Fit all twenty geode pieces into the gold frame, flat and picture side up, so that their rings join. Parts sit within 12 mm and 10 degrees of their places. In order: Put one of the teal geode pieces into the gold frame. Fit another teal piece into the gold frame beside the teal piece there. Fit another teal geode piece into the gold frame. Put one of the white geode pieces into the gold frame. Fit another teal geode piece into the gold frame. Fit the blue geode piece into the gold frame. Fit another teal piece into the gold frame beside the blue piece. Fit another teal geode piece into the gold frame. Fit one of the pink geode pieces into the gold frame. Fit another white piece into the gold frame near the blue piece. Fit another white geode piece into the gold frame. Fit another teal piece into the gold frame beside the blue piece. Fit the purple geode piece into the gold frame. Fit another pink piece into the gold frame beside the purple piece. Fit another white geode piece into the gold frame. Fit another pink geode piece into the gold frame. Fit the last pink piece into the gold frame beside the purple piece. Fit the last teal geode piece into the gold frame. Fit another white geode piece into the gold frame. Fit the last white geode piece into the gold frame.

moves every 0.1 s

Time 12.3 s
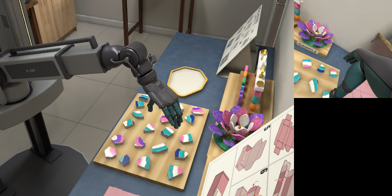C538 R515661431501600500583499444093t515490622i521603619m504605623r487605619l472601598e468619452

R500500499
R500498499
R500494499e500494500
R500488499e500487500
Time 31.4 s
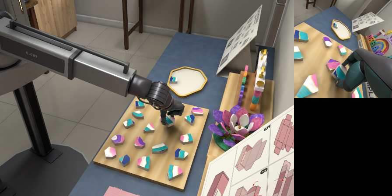C538 R523702476499600499562502579018t515520622i515576623m507532573r492529566l484530558e486647459

R511496565501518499500
R511499567500518499500
R511500568500519500500m500500498r500500498
R511500567501519500500
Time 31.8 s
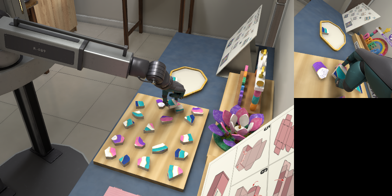C538 R528702504499600499580502560019t514520622i515576623m507532571r492529565l483531557e484646486

R511499566501518499500
R511500567500518499500
R511500567500519499500
R512500567501519499500
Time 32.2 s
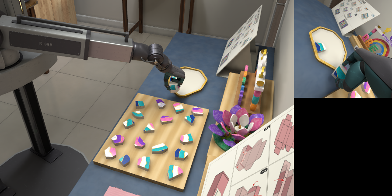C538 R532702532499600499593501536019t514520622i515576623m507532570r492529565l483531557e484646515

R512500566501519500500
R511503565500518500500
R511507562500517500500
R509509551501515499500
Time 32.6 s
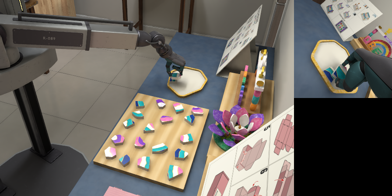C538 R537703560499600499599501511019t514520622i515576623m507532570r492529565l483531557e488648544

R507509537501511499500
R503508520501506500500
R501506508
R500503501500501500500
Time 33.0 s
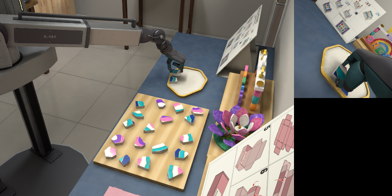C538 R539707571499600500600501500019t514520622i515576623m507532570r492529565l483531557e489651556

hold
hold
R501499498
hold
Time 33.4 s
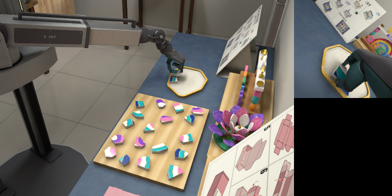C538 R539707571499600500600501500019t514520622i515576623m507532570r492529565l483531557e489651557

hold
R500501499501501500500
R500503500501502501500t503516496
R501505500
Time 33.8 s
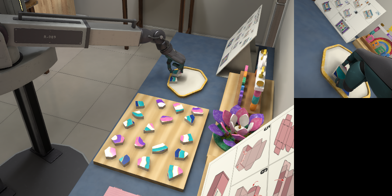C538 R539707571499600501600501499019t515520622i515576623m507532570r492529565l483531557e490652557

R501506499
R500506499
R498505499
R498504499t500517496
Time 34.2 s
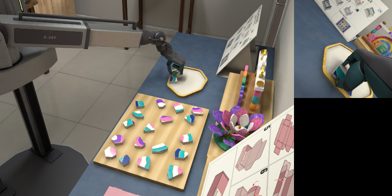C538 R539710571498600500600502498019t516520622i515576623m507532570r492529565l483531557e490654557

R498503498t500513497i501487498
Rt500504499i500496500r500500499
R499501499t501500500i500501500r500500501
Rt500499500r499500500
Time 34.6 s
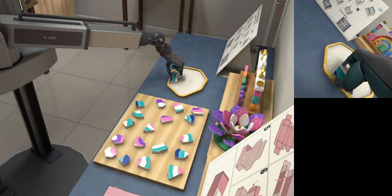C538 R538711571498600500600502498020t516520622i515577623m507532570r492529565l483531557e489655557

R500500499t500499500r500500499
Rt500499500i501500500r500500499
Rt500497500i500502500
Rt500494500i500506500m500500504r500500503l500500503
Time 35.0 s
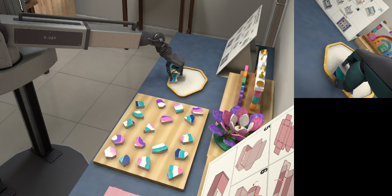C538 R538711571498600500600502498023t516518622i515579623m507532570r492529565l483531557e489655557

Ri500505500m500502509r500501507l499500505
Rt500497500i500502500m499503510r500501505l499501510
Rm499502509r499502508l500501507
Rt500502500i500501500m499503510r499502507l500501509
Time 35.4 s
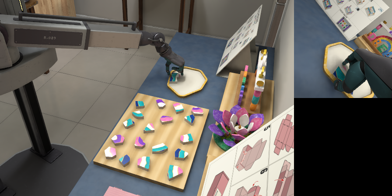C538 R538711571498600500600502498030t516514622i515582623m506535581r492530574l482532566e489655557

R500497498t500507499i500496500m500501505r499501504l500501504
R500493495t500499500i500499500m500502504r500501503l500501504
R500488485501502500500t500502499i500498500m500500501r500500501
R499485473500504500500t499496500i499502500m500501502
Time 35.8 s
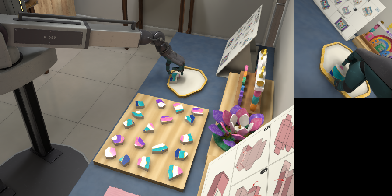C538 R538708567498600501600502496027t516516622i515581623m506536586r491531578l482532570e489653555

R498484456500507500500i500501500m500500501
R498485443500509500500
R497488435500510500500
R497492433500510500500
